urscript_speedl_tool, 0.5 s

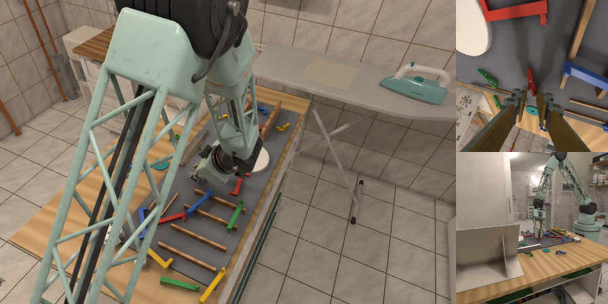R -79 827 708, -40 79 47, -49 25 -83, 22. Base. Camera 1726, 2 72 70, 100 -3 0

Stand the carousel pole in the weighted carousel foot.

speedl(in_tool([0.008, 0.001, 0.009, -0.02, 0.01, 0.01]), a=5)
rq_move(255)
set_base([0.000, 0.000, 0.000])
